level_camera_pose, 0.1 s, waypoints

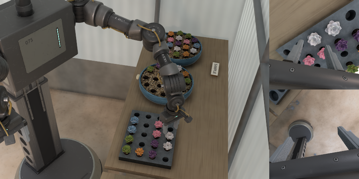R -352 804 588, 0 100 0, -64 0 -77, 110. L 186 1188 998, 0 100 0, -84 0 -55, 52. Base. Camera 1289, 1 69 73, 100 -2 0
R412701397500600500436500423110 L547797500500600500416500445052 B500500500

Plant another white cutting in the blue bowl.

L547798499500600499417499445052 B501500500
